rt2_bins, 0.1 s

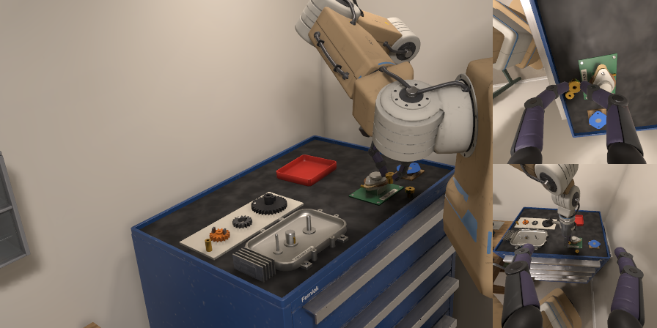R 314 56 325, 57 65 -50, 75 -66 0, 126, tips 0 -74 146, 0 74 147. L 423 228 76, 0 0 -100, 77 64 0, 15, tips 0 16 146, 0 -16 146. Base. Camera -777 462 634, 92 6 -39, 3 -99 -10

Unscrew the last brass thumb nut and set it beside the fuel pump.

0 128 128 128 128 128 128 0 128 128 128 128 128 128 127 127 125 128 128 88 254 128 128 128 128 128 128 128 128 128
